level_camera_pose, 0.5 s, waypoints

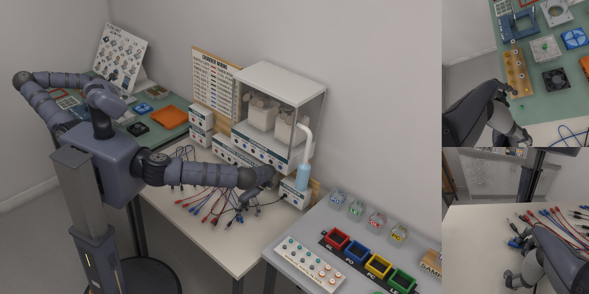R 135 1315 1198, 6 90 -44, -99 0 -14, 42, tips 15 8 119, 15 86 120, 7 43 74, -10 40 66, -22 39 59. L -541 1076 1657, 51 85 -10, 75 -50 -44, 72, tips 15 12 123, 16 -106 124, 6 -44 74, -10 -40 66, -21 -39 60. Base. Camera 2133, 1 61 79, 100 -1 0
R534829549506590456401500486042t500500500i500500500m500500500r500500500l500500500 L365769664551585490575450456072t500500500i500500500m500500500r500500500l500500500 B500500500

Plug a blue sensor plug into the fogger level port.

R534833549506590457401500486030t500509499i501491498m500500498r500500498l501500498 Lr500500499l499500501
